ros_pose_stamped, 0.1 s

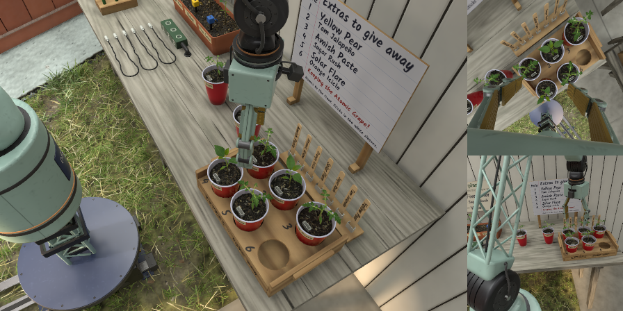R 581 -372 1041, 0 -2 -100, -68 -73 1, 125. Base. Camera 290 -799 1672, 29 52 -80, 87 -48 1
pose: {position: {x: 0.5806, y: -0.3721, z: 1.0409}, orientation: {x: 0.930, y: -0.368, z: 0.001, w: 0.008}}
gripper: {position: 0.1255}
base: {forward: 0.0000, left: 0.0000, turn_left: 0.000}

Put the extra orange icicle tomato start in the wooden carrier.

pose: {position: {x: 0.6105, y: -0.3201, z: 1.0369}, orientation: {x: 0.928, y: -0.372, z: -0.002, w: -0.001}}
base: {forward: 0.0001, left: 0.0001, turn_left: 0.000}
